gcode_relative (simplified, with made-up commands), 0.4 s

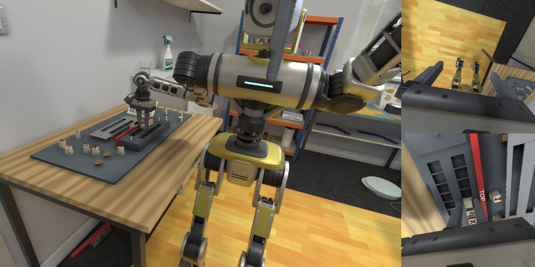R -110 -497 72, 0 0 -100, 0 -100 0, 26. L 458 83 464, 0 0 -100, 0 -100 0, 110. Base. Camera 698 18 491, -87 -24 -43, -31 95 9

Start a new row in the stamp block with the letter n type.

T1 G91 G1 X34.7 Y-9.3 Z20.8 A-0.1 B-0.1 C2.8 S30.3
